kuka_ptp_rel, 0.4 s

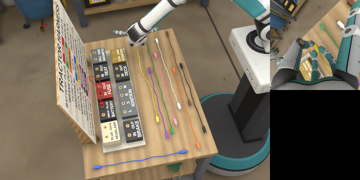R joints 13 42 98 -54 50 -56, 586 -282 88, -7 -62 -78, 10 77 -63, 20, tips 0 -17 146, 112 -36 130, 12 14 147, -12 15 147, -112 -36 130. Torso joints 745. Base. Camera 732 747 1171, -6 -55 -84, -98 18 -5

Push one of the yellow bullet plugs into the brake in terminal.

PTP_REL {A1 -4.87, A2 -1.19, A3 -6.05, A4 20.18, A5 7.89, A6 -1.47}
GRIP(5.4)
SET_middle({middle_x -1.2, middle_y 0.2, middle_z -0.7})
